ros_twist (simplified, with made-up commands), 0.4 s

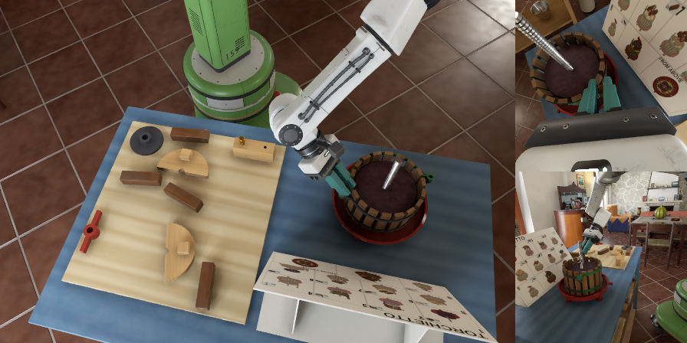R 793 -275 172, 70 18 -69, 25 -97 0, 15. Base. Camera 999 -658 1014, -39 27 -88, 65 76 -5

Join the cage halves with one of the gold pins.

twist: {linear: {x: 0.001, y: 0.000, z: 0.000}, angular: {x: 0.00, y: 0.00, z: 0.00}}
gripper: {position: 0.030}
cmd_vel: {linear: {x: 0.000, y: 0.000}, angular: {z: 0.000}}
